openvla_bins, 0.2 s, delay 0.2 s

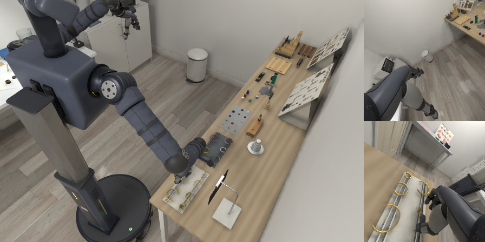R 4 305 1220, -5 68 73, -74 46 -49, 18, tips 16 22 107, 17 66 107, 6 43 74, -10 40 66, -21 39 59. L -264 -472 1252, -3 67 74, -43 66 -61, 96, tips 15 12 123, 21 -106 124, 4 -106 125, -13 -107 122, -28 -104 102. Base. Camera 1945, 3 -67 -74

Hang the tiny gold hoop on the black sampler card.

128 128 128 128 128 128 35 128 126 130 127 133 130 128 128 130 128 128 129 128 128 130 128 128 128 128 128 128 255 128 128 128 128 128 128 128 128 128 128 128 128 128 128 128 128 128 128
